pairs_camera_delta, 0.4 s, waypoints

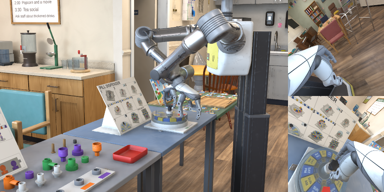R 153 52 2140, 1 98 20, -69 -14 71, 29, tips 13 19 134, 16 82 136, 7 47 80, -11 43 71. L 202 88 1590, 0 98 20, -91 -8 42, 35, tips 13 -15 134, 16 -86 135, 7 -47 80, -11 -43 71. Base. Camera 600, 0 -98 -20

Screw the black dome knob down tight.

R: position x=+0 y=+0 z=-1 rotation rx=-0.6 ry=-16.4 rz=-2.7 grip=+1 thumb thumb_x=+0 thumb_y=-1 thumb_z=+1 index index_x=-1 index_y=+0 index_z=+0 middle middle_x=+0 middle_y=+0 middle_z=+0 ring ring_x=+0 ring_y=+0 ring_z=+0 | L: position x=+0 y=+0 z=+0 thumb thumb_x=+0 thumb_y=+0 thumb_z=+0 index index_x=+0 index_y=+0 index_z=+0 middle middle_x=+0 middle_y=-1 middle_z=-1 ring ring_x=+0 ring_y=+0 ring_z=+0 | base forward=+0 left=+0 turn_left=+0.0
